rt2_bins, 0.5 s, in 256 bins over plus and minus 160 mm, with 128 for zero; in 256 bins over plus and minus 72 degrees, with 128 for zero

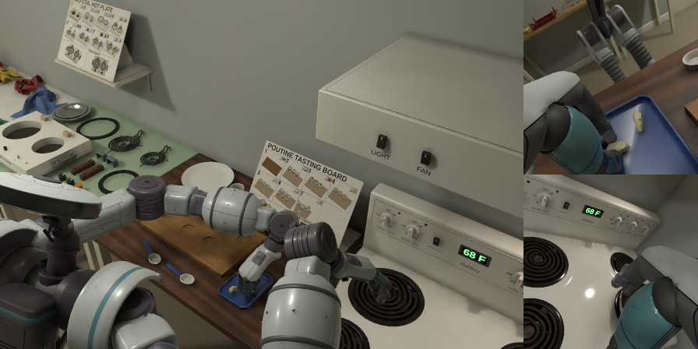R 341 -639 327, -1 0 -100, 63 -78 0, 119, tips 21 -14 152, 30 130 154, 6 130 155. L 508 -292 32, 3 11 -99, 97 -25 0, 2, tips 22 -42 153, 24 -73 154, 9 -55 86. Camera -456 -780 1248, 74 34 -58, 41 -91 -1

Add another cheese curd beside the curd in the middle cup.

0 128 128 128 128 128 128 0 128 128 128 128 128 128 128 128 128 129 129 135 128 128 128 254 128 128 128 128 128 128 128 128 128
